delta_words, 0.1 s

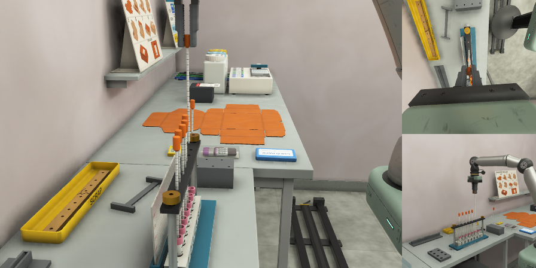R -25 62 768, 0 100 -2, 100 0 -9, 11. Camera 442, 0 30 95, 100 0 0

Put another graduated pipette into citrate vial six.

R left 1 down 13 close 3
